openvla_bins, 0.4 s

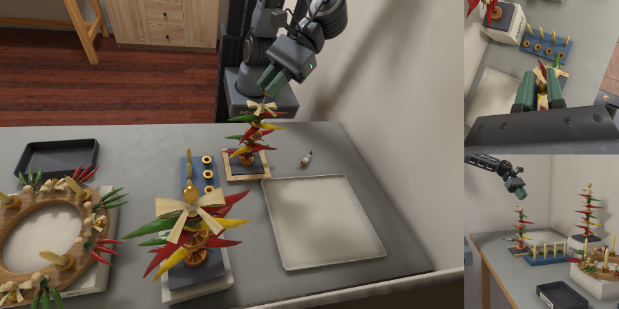R 83 -157 489, -64 73 23, -61 -67 43, 17. Base. Camera 1392, 13 -61 -78

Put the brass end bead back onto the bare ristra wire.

125 131 135 128 128 128 21 128 128 128
